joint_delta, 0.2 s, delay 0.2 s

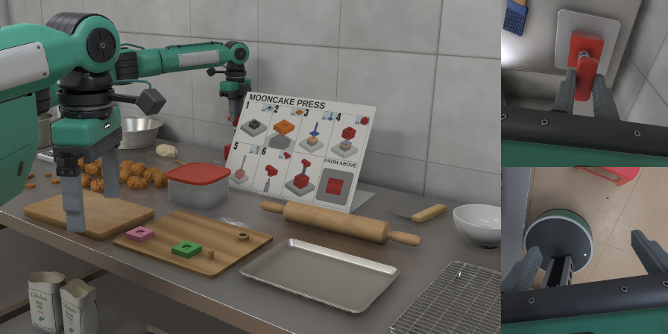R joints 120 63 -100 120 -69 98 -123, 460 -301 302, 0 0 -100, 0 -100 0, 110. L joints 90 80 -85 49 87 -93 119, 464 852 165, 0 0 -100, 49 87 0, 21. Torso joints 592. Base. Camera 754 -973 575, -13 95 -30, 99 13 0

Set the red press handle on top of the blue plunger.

R500499500499500500500500 L494499504498500501395479 B500500500
